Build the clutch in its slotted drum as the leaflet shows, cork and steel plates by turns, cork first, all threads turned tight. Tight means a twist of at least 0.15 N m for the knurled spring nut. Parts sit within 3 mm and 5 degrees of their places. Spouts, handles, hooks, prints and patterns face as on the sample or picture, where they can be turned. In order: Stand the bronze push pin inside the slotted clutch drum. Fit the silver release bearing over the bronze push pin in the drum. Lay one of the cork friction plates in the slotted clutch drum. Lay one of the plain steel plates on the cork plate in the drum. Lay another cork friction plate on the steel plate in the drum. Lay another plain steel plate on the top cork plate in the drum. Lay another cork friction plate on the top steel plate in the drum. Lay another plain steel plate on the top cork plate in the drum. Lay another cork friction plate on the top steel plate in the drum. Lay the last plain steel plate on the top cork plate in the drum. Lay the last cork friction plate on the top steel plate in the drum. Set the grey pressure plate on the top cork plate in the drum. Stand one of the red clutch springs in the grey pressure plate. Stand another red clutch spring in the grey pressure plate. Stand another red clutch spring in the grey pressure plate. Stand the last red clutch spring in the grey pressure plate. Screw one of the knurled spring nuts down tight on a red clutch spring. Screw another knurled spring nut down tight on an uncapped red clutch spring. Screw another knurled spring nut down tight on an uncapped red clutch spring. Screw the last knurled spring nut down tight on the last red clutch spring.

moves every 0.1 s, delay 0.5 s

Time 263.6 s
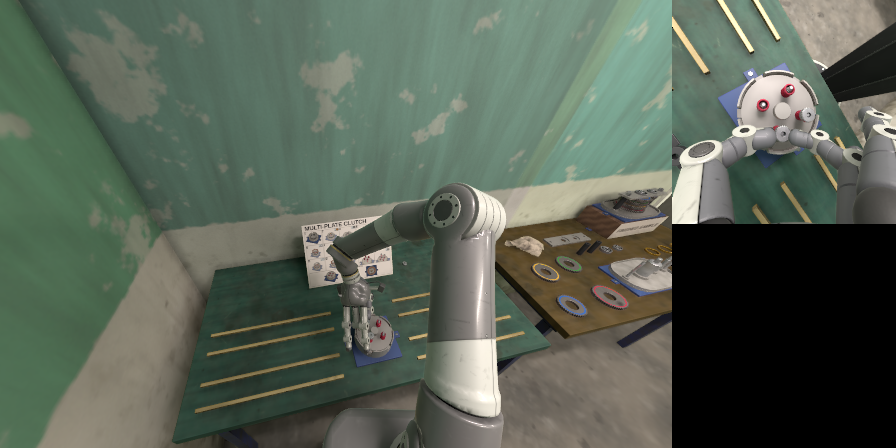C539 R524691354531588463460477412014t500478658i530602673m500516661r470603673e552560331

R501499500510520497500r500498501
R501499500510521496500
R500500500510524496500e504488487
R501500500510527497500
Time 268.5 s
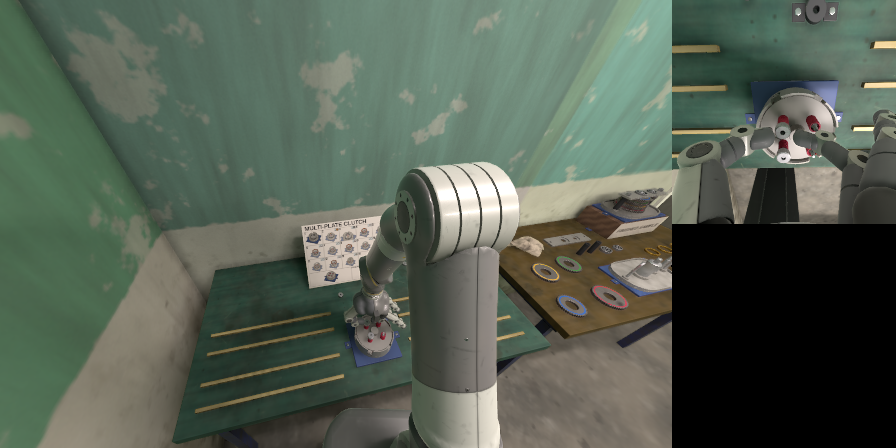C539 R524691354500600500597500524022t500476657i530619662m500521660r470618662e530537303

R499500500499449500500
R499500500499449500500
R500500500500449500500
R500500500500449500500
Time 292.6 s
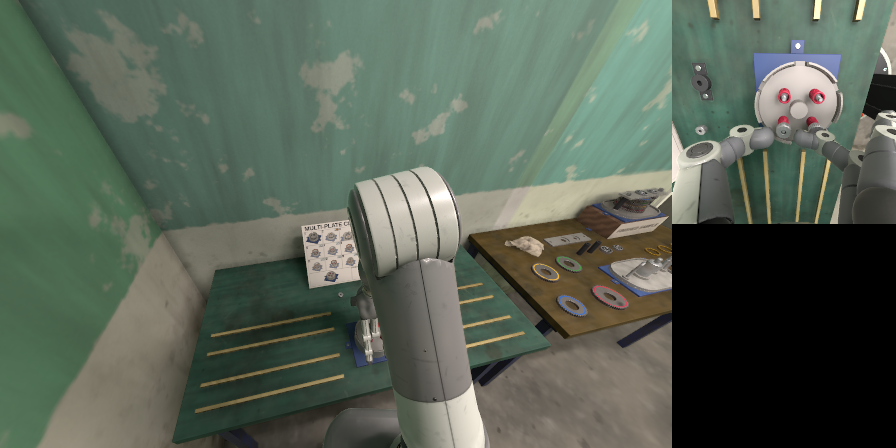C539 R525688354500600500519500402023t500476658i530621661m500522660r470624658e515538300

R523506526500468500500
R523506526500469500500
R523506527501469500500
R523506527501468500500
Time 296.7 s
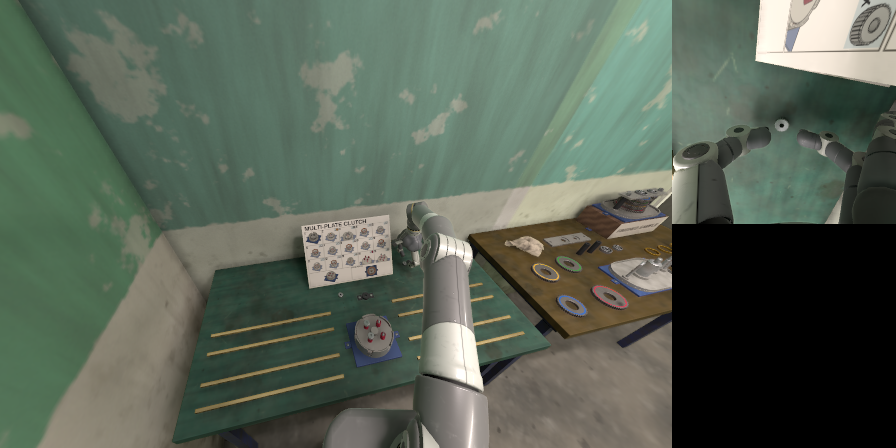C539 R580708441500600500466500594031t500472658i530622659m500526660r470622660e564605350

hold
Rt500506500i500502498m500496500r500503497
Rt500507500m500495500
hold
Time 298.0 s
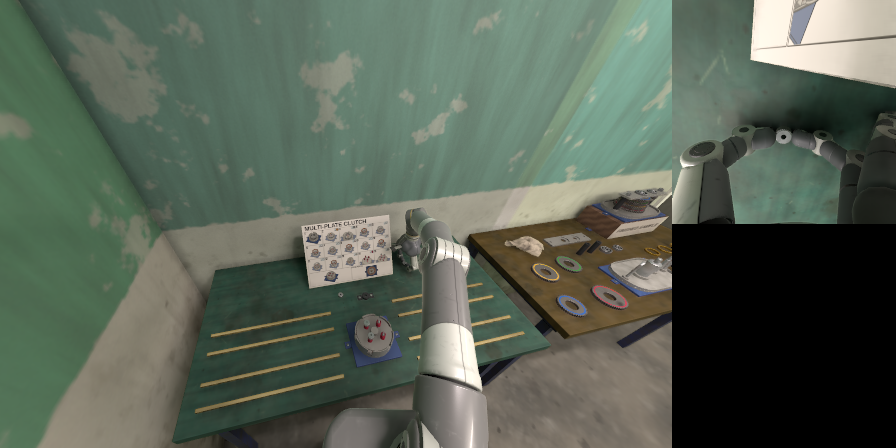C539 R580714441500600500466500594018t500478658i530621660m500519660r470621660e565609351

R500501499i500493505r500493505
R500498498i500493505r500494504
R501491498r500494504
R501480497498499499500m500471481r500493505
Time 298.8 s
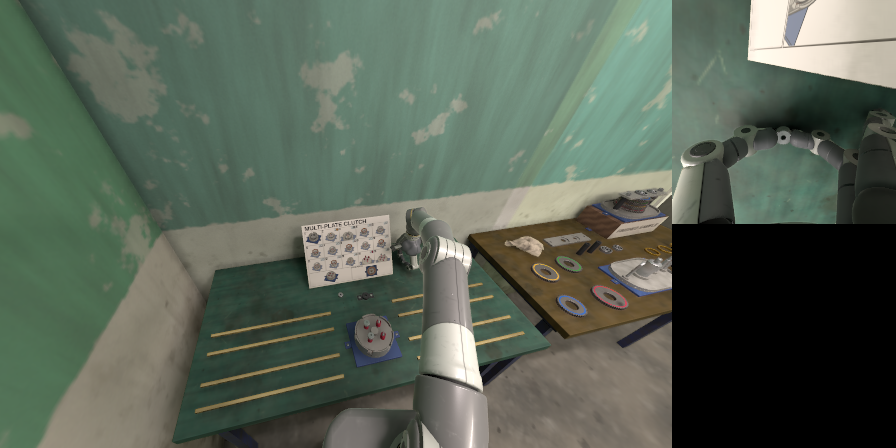C539 R580713442499600502466498594013t500480657i530612668m500516659r470612667e565607350

R519490453500479500500
R519493450499478500500r500495502
R520494450499478500500
R520494452499478501500
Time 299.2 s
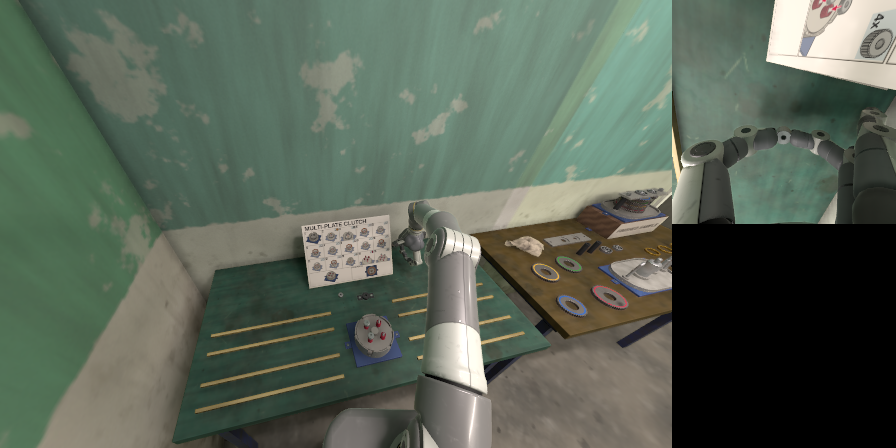C539 R582703438500600500461500592013t500480657i530606672m500516659r470604672e568596347

R520493451499479501500r500495502
R520494451499479500500
R520494451499478500500
R520494451499478500500
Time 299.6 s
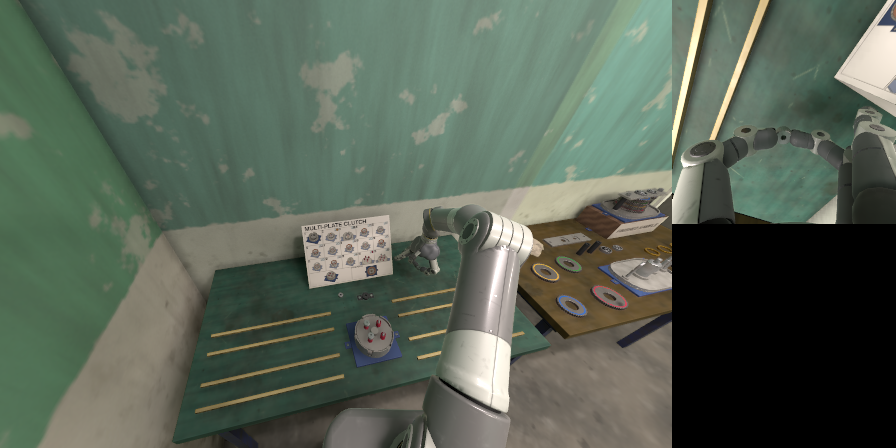C539 R590698418501600501435500576013t500480657i530603673m500516659r470602673e577577335

R521494451499479500500
R519494452499479500500
R515494454499478500500
R509494456499478500500
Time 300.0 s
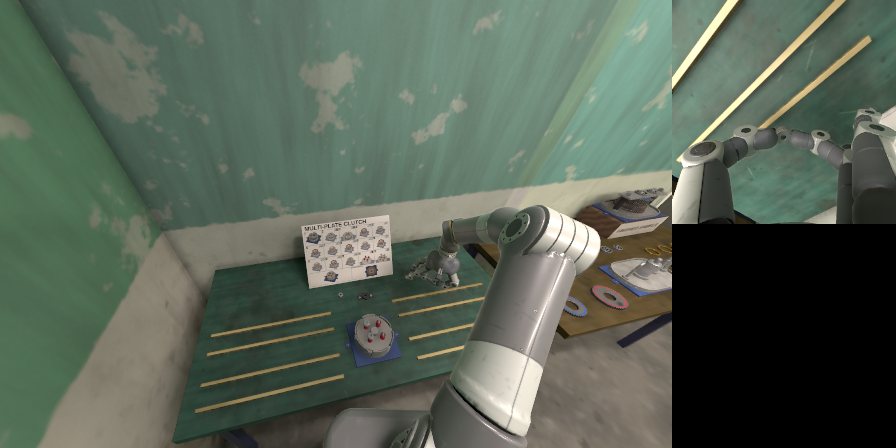C539 R600695394500600501411500546013t500480657i530603673m500516659r470596676e587562316

R502495459500478501500
R492496464500479501500
R482496468499479500500
R469497475499479500500e490487484
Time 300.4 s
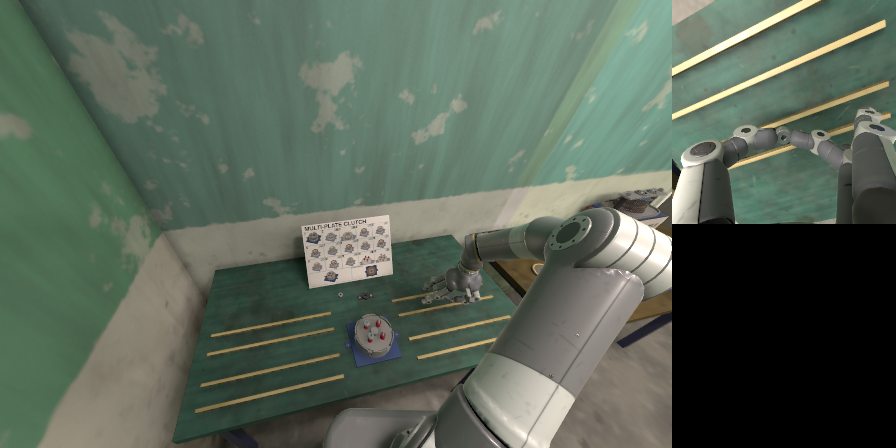C539 R608693375500600501402500518013t500480657i530603673m500516659r470595676e590556305

R458498481499479500500
R451499487499481500500
R446499494500483500500
R444499497500484501500
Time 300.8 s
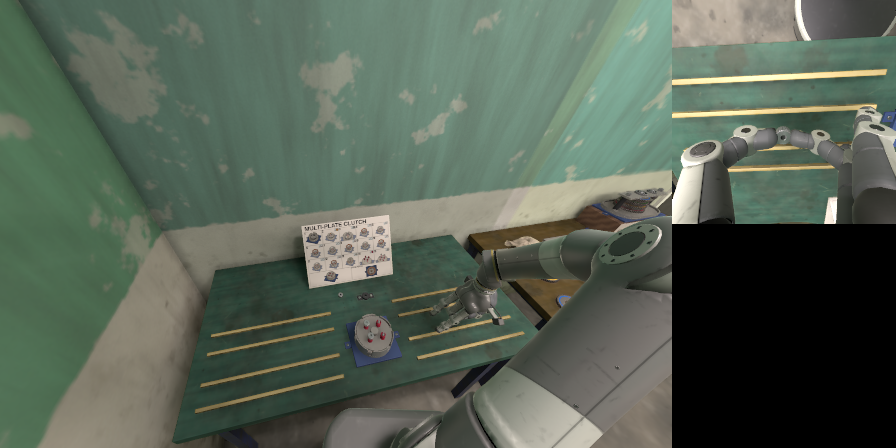C539 R608691357500600501401500484013t500480657i530603673m500516659r470595676e591549292

R445500497499485501500
R445500497500485501500
R444500498500485500500
R446500498500485500500
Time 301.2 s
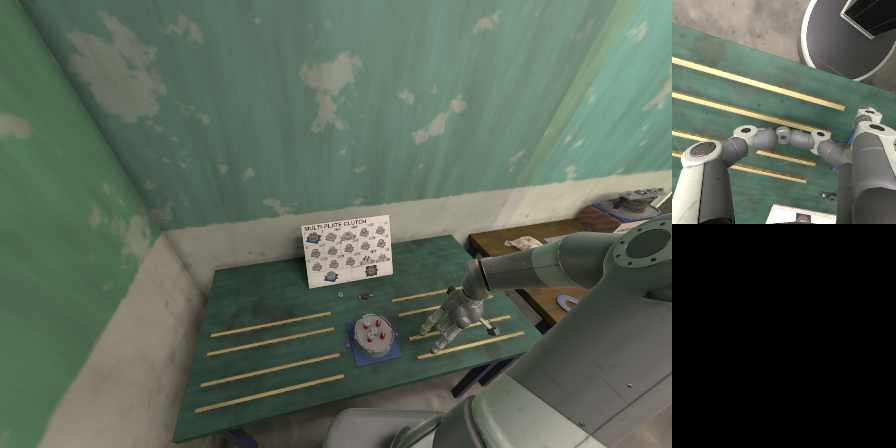C539 R592689348500600500411501454013t500480657i530603673m500516659r470595676e585543287

R449500498500486501500
R457500497500488501500
R465500498500490501500
R475500499499493501500
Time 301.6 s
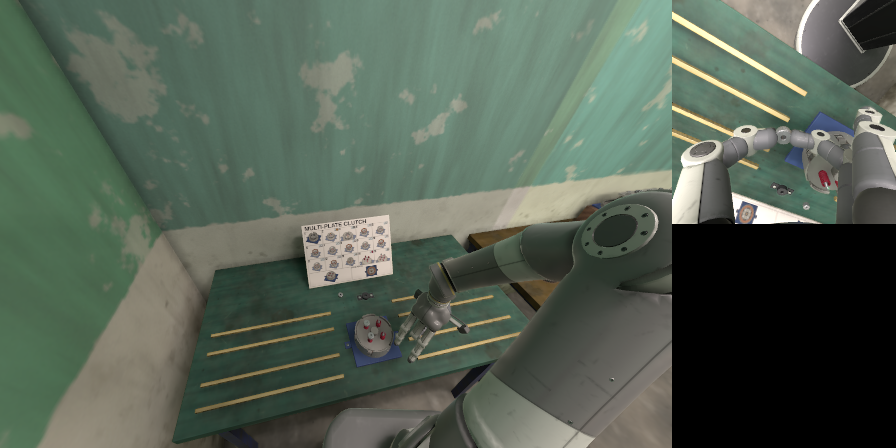C539 R567689346500600500425500434013t500480657i530603673m500516659r470595676e576539290

R484500500499496501500
R493500500
R498500499
hold
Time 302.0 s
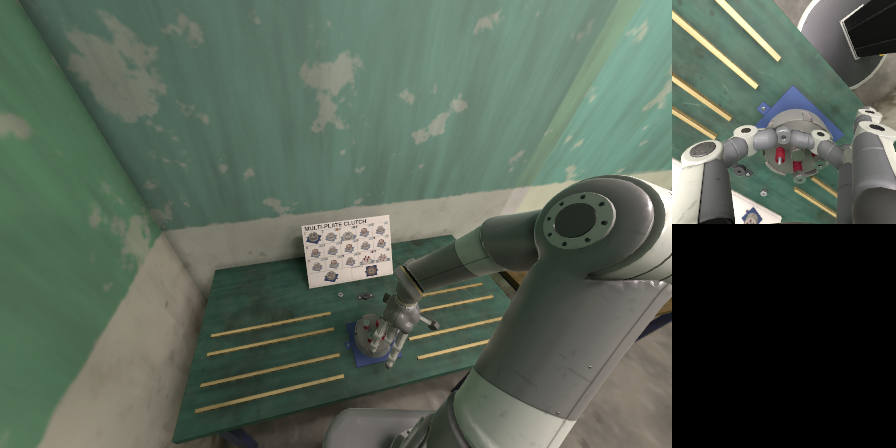C539 R543689345501600501442501419013t500480657i530603673m500516659r470595676e566538296

R500500500
hold
hold
hold
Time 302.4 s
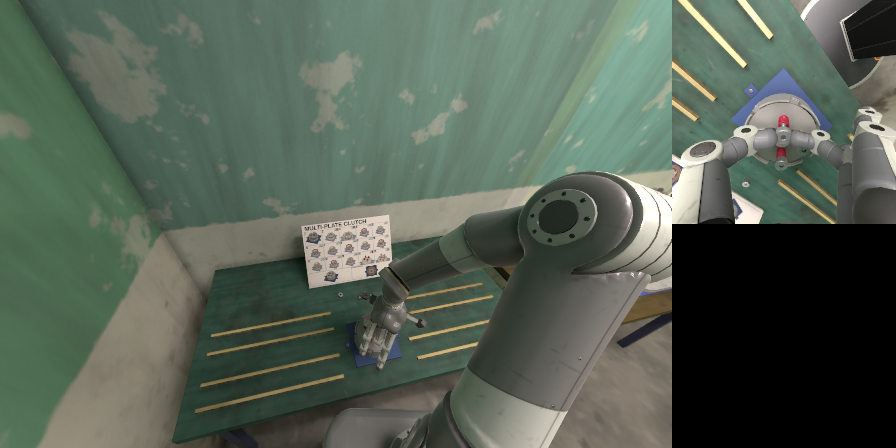C539 R537689345500600500446500416013t500480657i530603673m500516659r470595676e565538297

R500501501500500501500
R500502501499500502500
R500502501
R500502500499500501500
R500502500
R500503501500500501500
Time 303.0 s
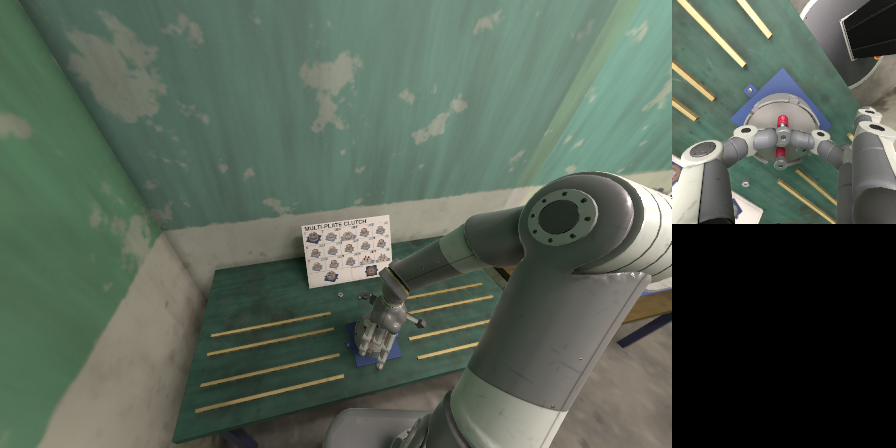C539 R537689345500600500446500416013t500480657i530603673m500516659r470595676e566538298

R500504501
R500504500
R500504499
R500503500
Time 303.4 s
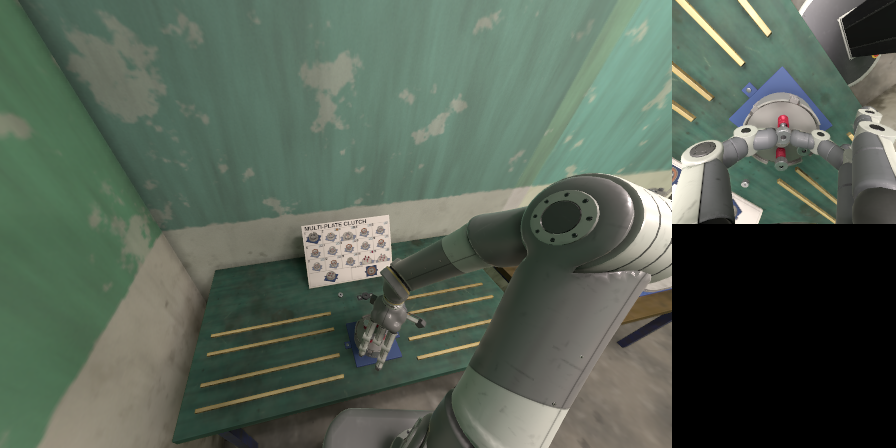C539 R537690345498600498446497416013t500480657i530603673m500516659r470595676e568539299

R500502500
hold
hold
R500499500501507498500t500516492m500473482r500499501
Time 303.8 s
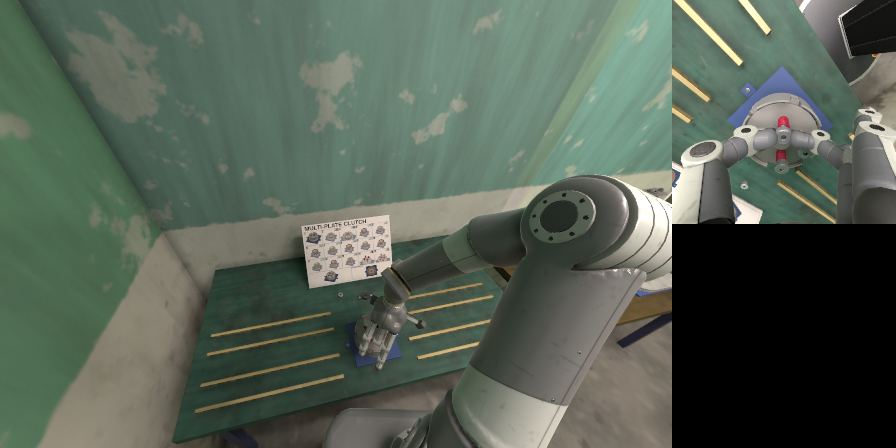C539 R537692345497600498446497416013t500480657i530603673m500516659r470595676e569541300

R500499499502515497500t500513494i500504497m500477486r500498501
R500498499501518497500t500509496i500504498m500482489r500497501
R500496499500518499500t500507497m500486492r500498500
R500495499500518500500t500506497m500488493r500500499
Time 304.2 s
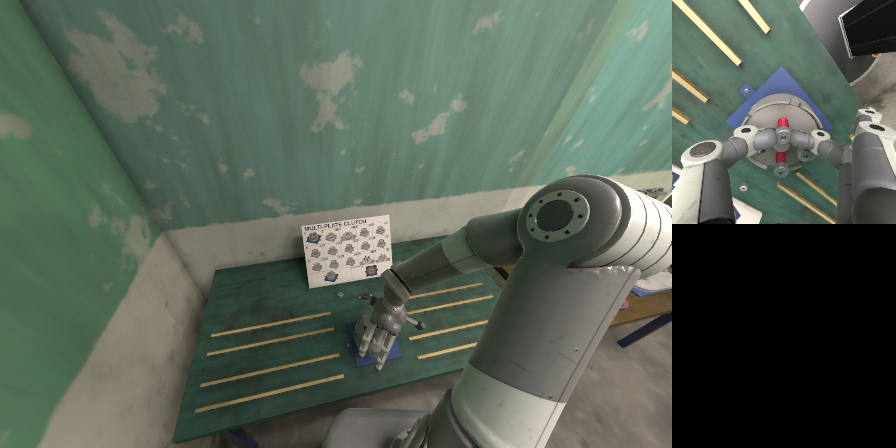C539 R537693345497600498446497416013t500480657i530603673m500516659r470595676e569541301

R500494500500521500500t500505497i500503498m500490494
R500495500500533500500t500504497i500501499m500491495r500502500
R500498501500546500500t500503498m500493496
R500500501500552500500t500503499i500499501m500494497
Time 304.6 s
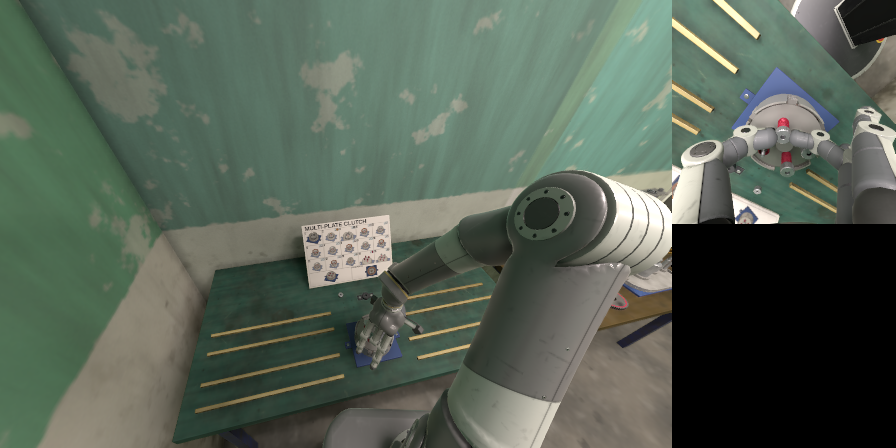C539 R537693345500600500432500427013t500480658i530602674m500516659r470593677e564539301

R500500501500553500500i500497502
R500500501500553500500
R501500500500552500500i500499500
R501500500500552500500
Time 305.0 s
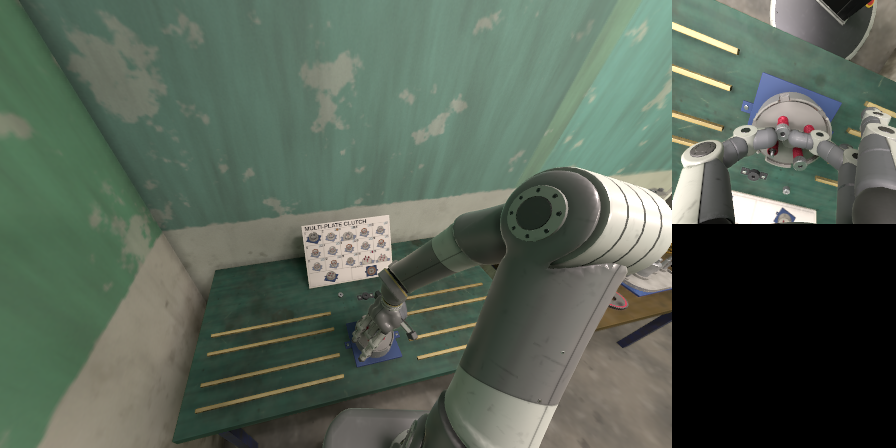C539 R537691345500600500410500457012t500480658i530607671m500515659r470593676e560537299

R501500500500552500500i500500499
R501500500500553500500i500496502e490499500
R501500500500553500500i500494503
R501500500500552500500i500494503
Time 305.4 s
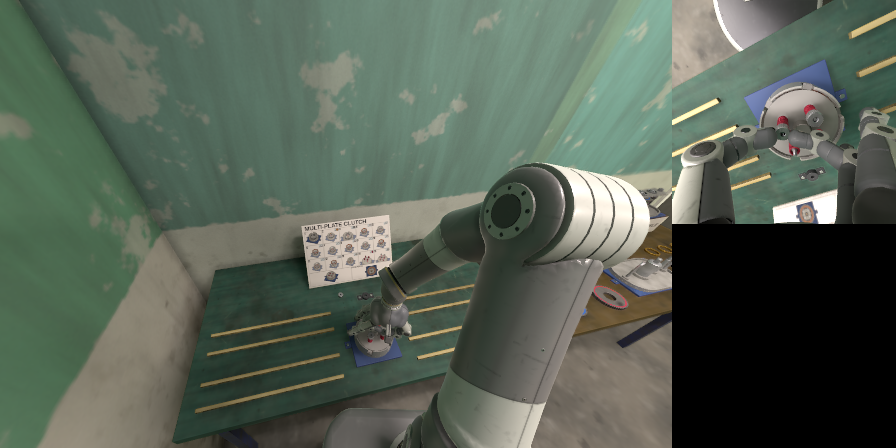C539 R537691345500600500407500536012t500480658i530605672m500515659r470594677e553536299

R501500500500552500500
R501500500500553500500i500496502
R501500500500553500500
R501500499500552500500
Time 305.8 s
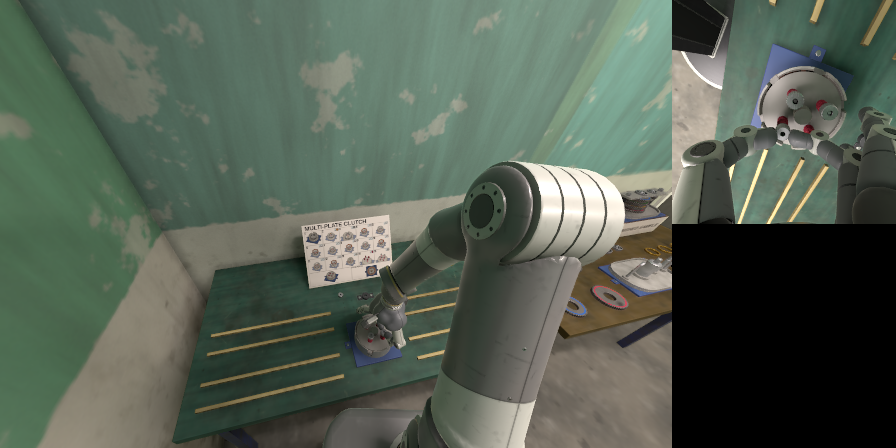C539 R537691345500600500461500592012t500480658i530603672m500515659r470594677e547535299

R500500499500552499500
R500500499500553499500
R500500499500553500500
R500500499500552500500
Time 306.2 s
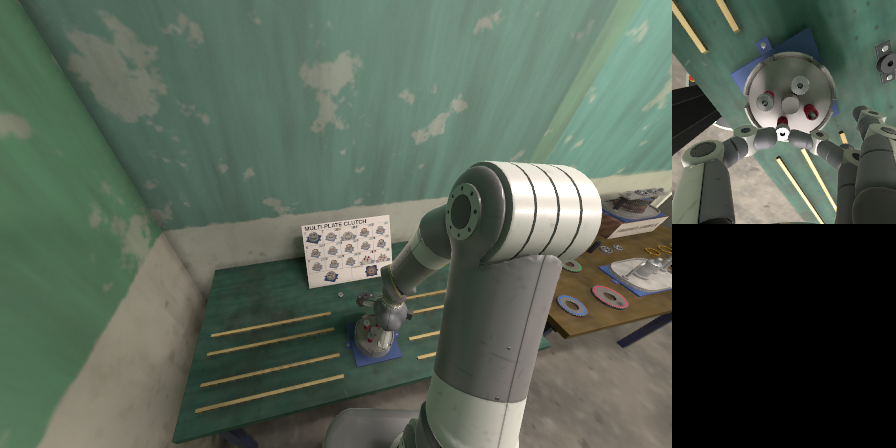C539 R538691346500600500540500592012t500480658i530598675m500515659r470594677e542535299

R500500499500552500500
R500500499500553499500
R500499500500549499500e489501499
R500499500500530500500
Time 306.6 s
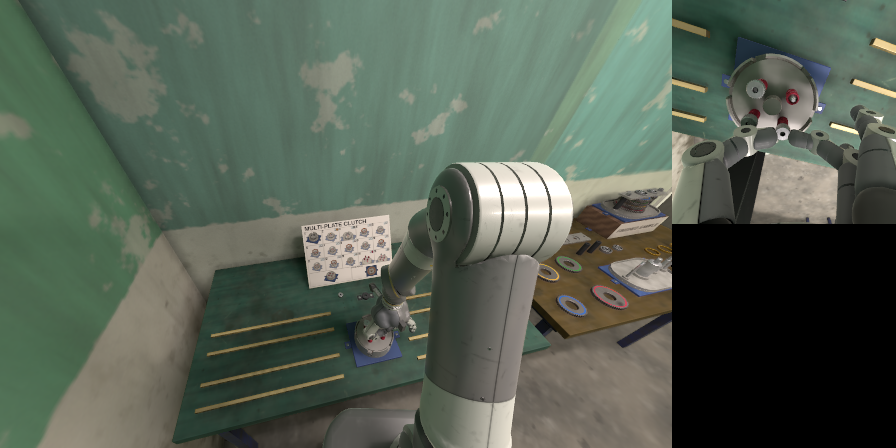C539 R538691345500600500594500534012t500480658i530596676m500515659r470594677e536535299

R500500500500510500500
hold
hold
R500499500500500500500i500499500m500496498
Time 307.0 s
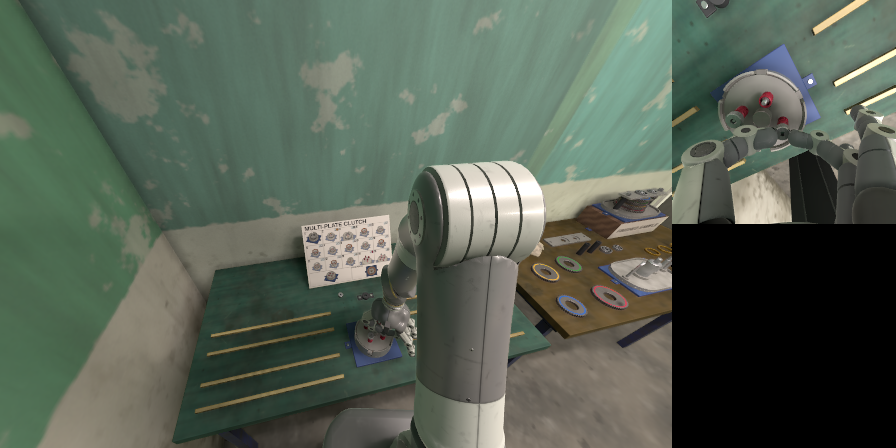C539 R538691345500600500589500455012t500480658i530596676m500515659r470594677e530535299

R500498500500499500500t500501500m500499500
R500498500500497500500t500499500i500501500m500501500
R500499500500493500500t500497500i500501500m500502500
R500500500500475500500t500496500m500504500
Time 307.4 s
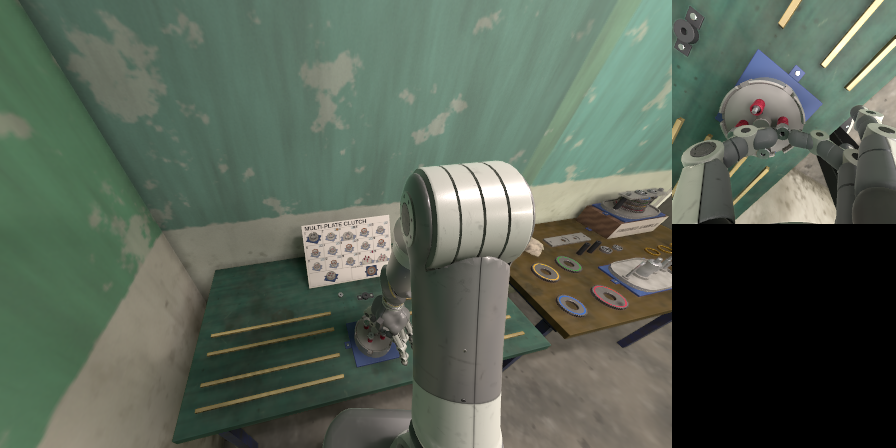C539 R538691345500600500574500433012t500480658i530596676m500515659r470594677e529535299

R500500501500456500500i500510494m500505500r500511494
R501500501500448500500i500516491r500519490
R501500501500447500500i500517490r500520488
R500500500500447501500i500516489r500516489
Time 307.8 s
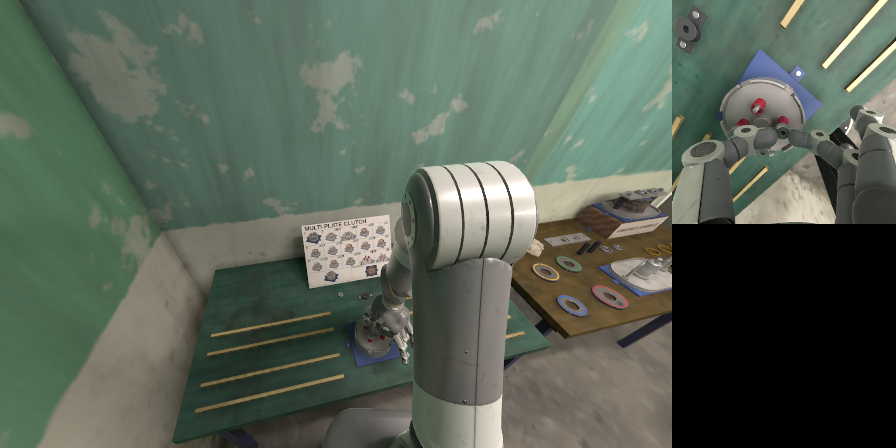C539 R538690345500600500576500435013t500480658i530596676m500516660r470594677e529535298

R500500500499446501500t500501500i500513490r500507494
R500500501500446500500i500510491r500507494
R499500501500447500500t500501500i500507494
R499499500500447500500
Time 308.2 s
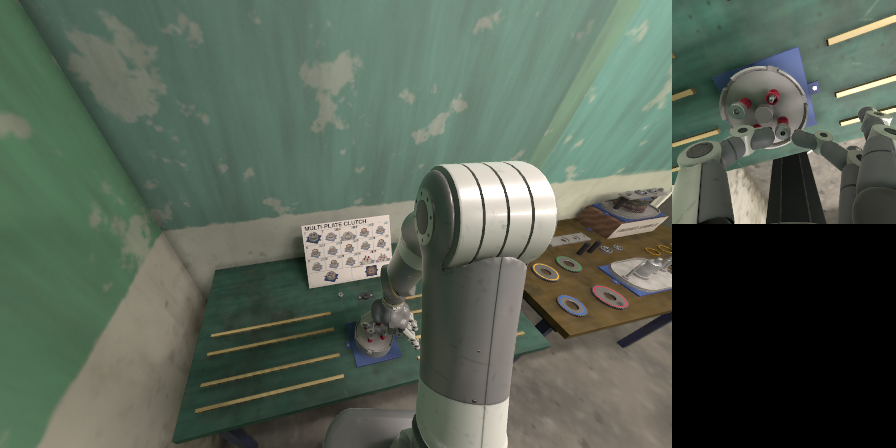C539 R538690345500600500600500505021t500476658i530610669m500520660r470612668e534534298

R500500500500447500500
R500500500500447500500
R499500500499447500500
R499500499499447500500
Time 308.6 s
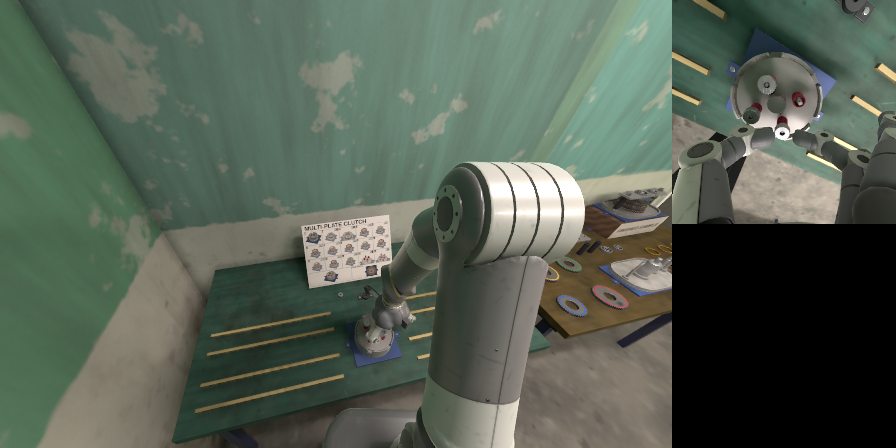C539 R538690345500600500571500570021t500477658i530622659m500521660r470614666e538534299

R500500499500447500500
R500500500500447501500
R499500500500447501500
R500500500500447500500
